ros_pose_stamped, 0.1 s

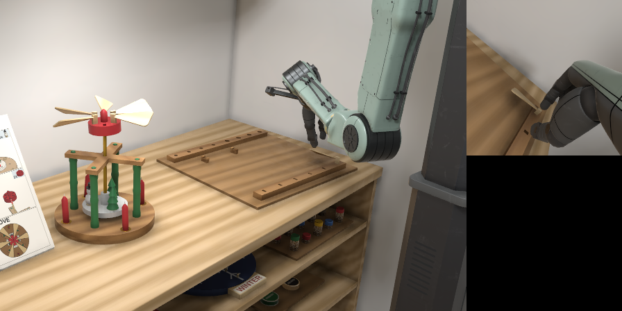R 468 -307 118, -1 -20 -98, 19 -96 20, 15, tips 20 32 149, 20 80 150, 8 53 89, -13 49 79. Base. Camera -594 1101 726, 66 -66 -36, -69 -72 7
pose: {position: {x: 0.4677, y: -0.3067, z: 0.1181}, orientation: {x: 0.990, y: 0.094, z: -0.015, w: 0.102}}
gripper: {position: 0.0153}
thumb: {thumb_x: 0.0196, thumb_y: 0.0321, thumb_z: 0.1491}
index: {index_x: 0.0205, index_y: 0.0804, index_z: 0.1500}
middle: {middle_x: 0.0083, middle_y: 0.0526, middle_z: 0.0894}
ring: {ring_x: -0.0132, ring_y: 0.0487, ring_z: 0.0793}
base: {forward: 0.0000, left: 0.0000, turn_left: 0.000}

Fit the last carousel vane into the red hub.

pose: {position: {x: 0.4586, y: -0.3606, z: 0.0960}, orientation: {x: 0.995, y: 0.020, z: -0.025, w: 0.095}}
gripper: {position: 0.0152}
thumb: {thumb_x: 0.0197, thumb_y: 0.0318, thumb_z: 0.1491}
index: {index_x: 0.0204, index_y: 0.0806, index_z: 0.1500}
middle: {middle_x: 0.0083, middle_y: 0.0520, middle_z: 0.0888}
ring: {ring_x: -0.0132, ring_y: 0.0487, ring_z: 0.0790}
base: {forward: -0.0001, left: 0.0000, turn_left: 0.000}
